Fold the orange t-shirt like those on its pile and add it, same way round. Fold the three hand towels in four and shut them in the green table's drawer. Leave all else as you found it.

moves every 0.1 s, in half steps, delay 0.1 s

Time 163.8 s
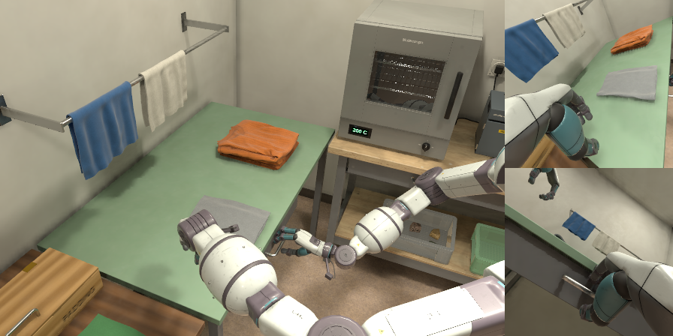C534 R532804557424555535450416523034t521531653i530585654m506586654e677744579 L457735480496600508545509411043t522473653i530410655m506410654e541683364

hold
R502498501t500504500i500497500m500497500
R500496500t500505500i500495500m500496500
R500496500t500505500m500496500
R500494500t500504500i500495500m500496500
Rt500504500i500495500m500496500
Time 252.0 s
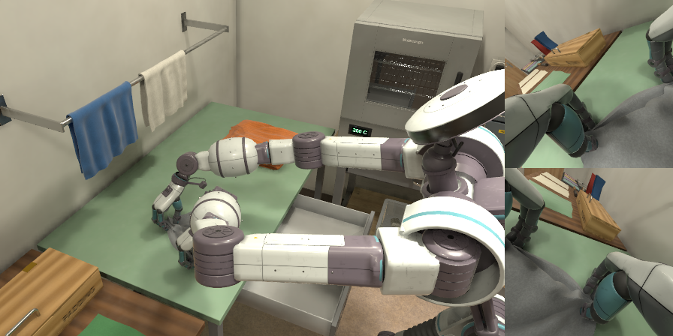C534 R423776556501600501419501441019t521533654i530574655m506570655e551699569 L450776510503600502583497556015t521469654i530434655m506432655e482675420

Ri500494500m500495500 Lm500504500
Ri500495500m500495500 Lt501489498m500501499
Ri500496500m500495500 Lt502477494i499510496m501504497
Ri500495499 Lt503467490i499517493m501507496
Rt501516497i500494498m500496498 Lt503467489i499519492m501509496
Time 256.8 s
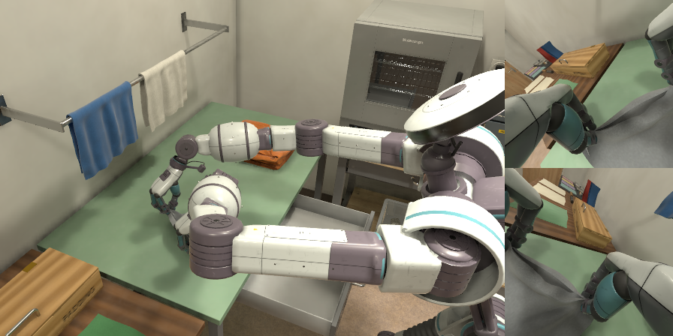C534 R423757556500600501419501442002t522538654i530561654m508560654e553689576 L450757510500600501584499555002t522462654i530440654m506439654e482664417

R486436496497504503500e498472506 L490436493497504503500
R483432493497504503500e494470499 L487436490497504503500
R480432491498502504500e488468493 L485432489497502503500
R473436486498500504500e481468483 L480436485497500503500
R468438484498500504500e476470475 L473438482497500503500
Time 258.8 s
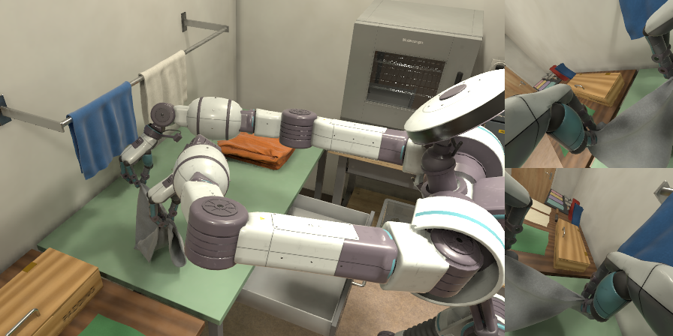C534 R403719546493600495417492444001t522539654i530561654m508560654e538670556 L433719499493600496584508553001t522461654i530440654m506439654e483644405

hold
R500500500
hold
hold
hold
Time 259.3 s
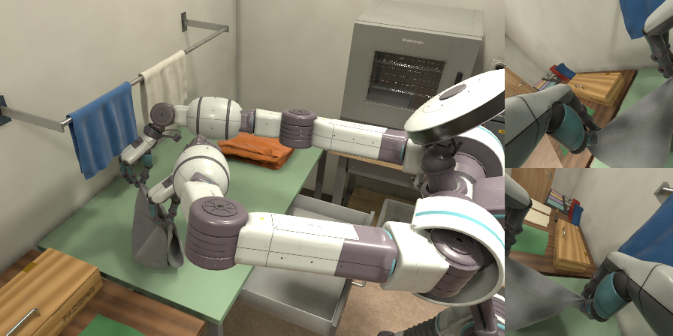C534 R403719546493600495417491444001t522539654i530561654m508560654e537670555 L433719499493600496584508553001t522461654i530440654m506439654e483644405

hold
hold
hold
hold
hold
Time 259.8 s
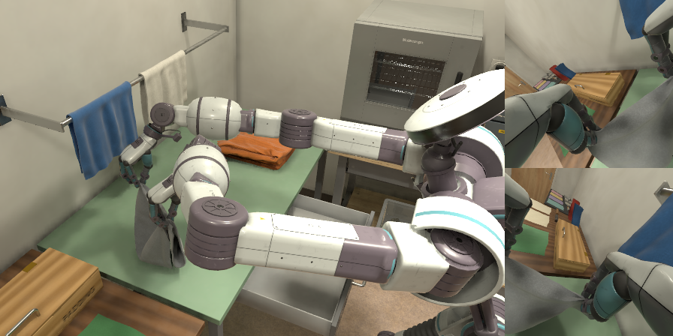C534 R403719546493600495417492444001t522539654i530561654m508560654e537670555 L433719499493600496584508553001t522461654i530440654m506439654e483644405

hold
hold
hold
hold
hold
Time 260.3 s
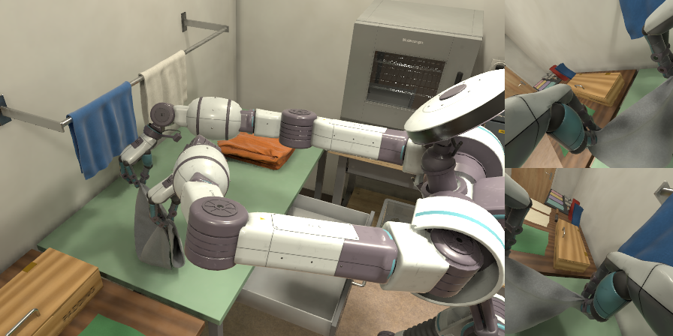C534 R403719546493600495417491444001t522539654i530561654m508560654e537670555 L433719499493600496584508553001t522461654i530440654m506439654e483644405

hold
hold
hold
hold
hold
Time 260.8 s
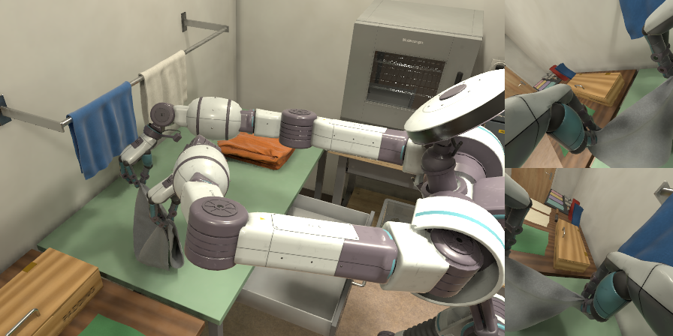C534 R403719546493600495417492444001t522539654i530561654m508560654e537670555 L433719499493600496584508553001t522461654i530440654m506439654e483644405

hold
hold
hold
hold
hold
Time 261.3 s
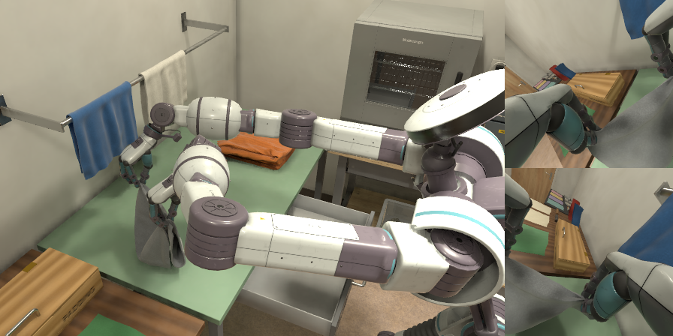C534 R403719546493600495417491444001t522539654i530561654m508560654e537670555 L433719499493600496584508553001t522461654i530440654m506439654e483644405

hold
hold
hold
hold
hold
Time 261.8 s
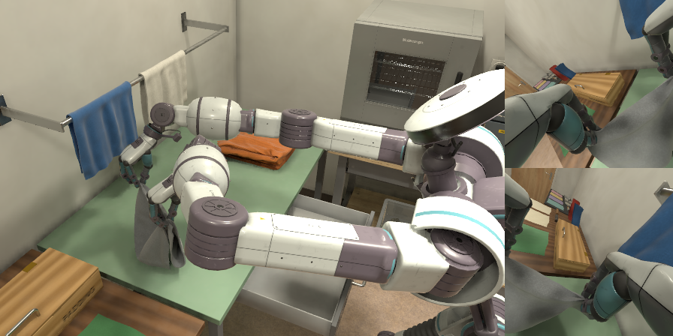C534 R403719546493600495417491444001t522539654i530561654m508560654e537670555 L433719499493600496584508553001t522461654i530440654m506439654e483644405

hold
hold
hold
hold
hold
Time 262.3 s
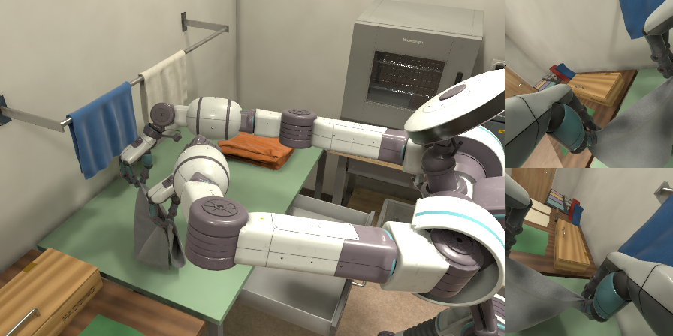C534 R403719546493600495417491444001t522539654i530561654m508560654e537670555 L433719499493600496584508553001t522461654i530440654m506439654e483644405

hold
hold
hold
R508506506 L510506507500502500500e501494509
R519514512499502502500 L521512513499502502500
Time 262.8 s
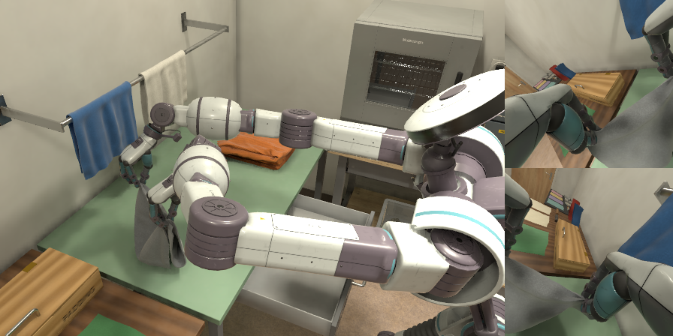C534 R403719546493600495417491444001t522538654i530561654m508560654e537670555 L433719499493600496584508553001t522461654i530440654m506439654e483644405

R526520520499504502500 L531518520499504502500
R531520524497504501500 L534520523497504501500
R534520523497502501500 L536522524497504501500
R536524524497502501500 L538524523
R538528527e546516556 L541526526499500502500
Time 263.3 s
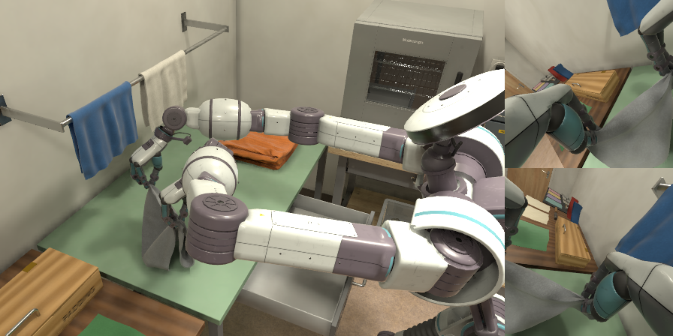C534 R410724551492600495416490447001t522539654i530561654m508560654e546675570 L442725504491599495586510550001t522461654i530439654m506439654e483645410

R543528531499500502500e549518558 L546526530e502508536
R549526534498500504500e553522559 L549528534499500502500e501508539
R552528535497500503500e555526556 L551528535497500501500
R554532536e556524552 L554532536497500503500
R553532538497498501500e558526548 L554530536
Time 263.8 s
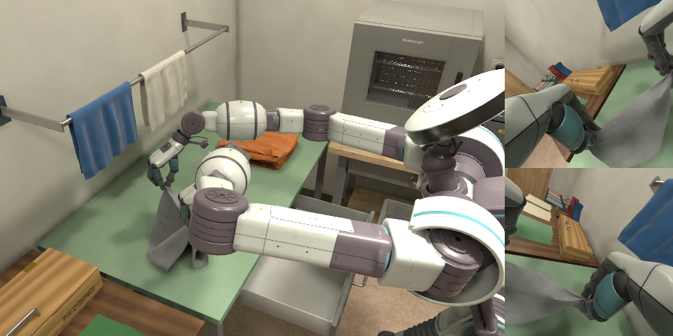C534 R423732560489599494416488448001t522539654i530561654m508560654e559681585 L454732513490599494586512550001t522461654i530439654m506439654e483648419

R554536536497498501500e557526546 L554536536499500502500
R553536538497500503500e557526544 L554538536499500502500
R554542536e557528539 L554542536497502501500e509516556
R554546536497500501500e555528534 L552542535497500503500e514496565
R551548535497500501500e553528529 L552546535e516502565
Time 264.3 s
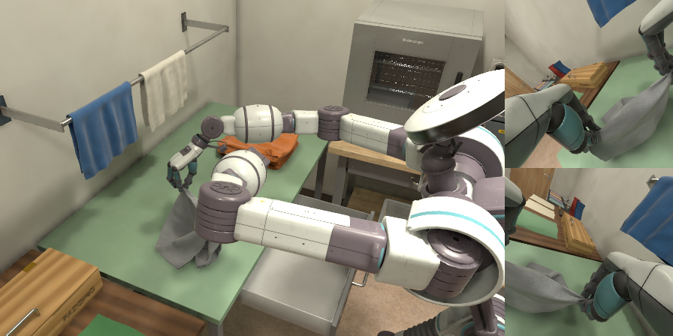C534 R437742569487599493416485448001t522539654i530561654m508560654e574687598 L468742522487599492586515549001t522461654i530439654m506439654e484653432

R550548536497500503500e552526526 L551546535499500502500e514520558
R549548534 L548548531499500502500e513532551
R546546530 L548546531499500502500e515534552
R544546530499498502500 L546546530e516536550
R544544530 L544544530499500502500
